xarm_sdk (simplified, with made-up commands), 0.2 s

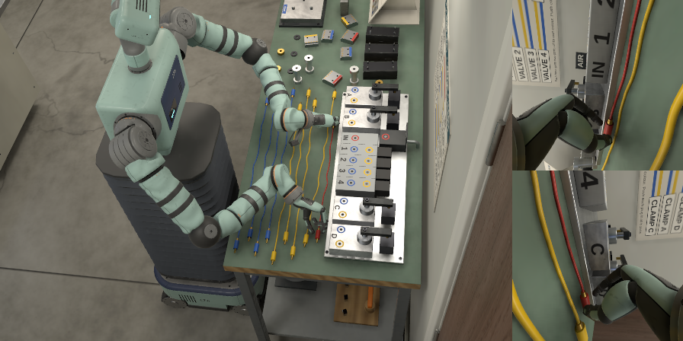R 512 -230 22, 18 -63 -76, 97 -1 24, 10, tips 12 23 104, 13 55 105, 5 37 62. L 515 197 21, 21 62 -76, -97 3 -24, 10, tips 12 -23 105, 13 -55 105, 5 -37 62. Base. Camera 687 -1132 1615, -20 56 -80, 98 16 -13
right.set_servo_cartesian([512.4, -229.6, 22.4, 162.7, 37.5, 78.6])
right.set_gripper_position(106)
right.move_thumb(12.5, 23.4, 104.4)
right.move_index(12.7, 55.2, 105.4)
right.move_middle(5.4, 36.9, 62.0)
left.set_servo_cartesian([515.1, 196.6, 21.4, -162.5, 37.4, -81.1])
left.set_gripper_position(106)
left.move_thumb(12.3, -23.3, 104.6)
left.move_index(12.7, -55.2, 105.5)
left.move_middle(5.2, -36.8, 62.3)
base.move(0.0, 0.0, 0.0)

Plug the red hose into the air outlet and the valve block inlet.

right.set_servo_cartesian([512.9, -229.9, 17.8, 160.3, 36.0, 77.6])
right.set_gripper_position(109)
right.move_thumb(12.4, 22.9, 105.1)
right.move_index(12.3, 55.7, 105.6)
right.move_middle(5.4, 36.9, 61.8)
left.set_servo_cartesian([515.1, 196.8, 16.8, -160.2, 35.9, -80.2])
left.set_gripper_position(109)
left.move_thumb(12.3, -23.2, 104.6)
left.move_index(12.6, -55.6, 105.5)
left.move_middle(5.3, -36.7, 62.9)
base.move(-0.1, 0.0, 0.0)
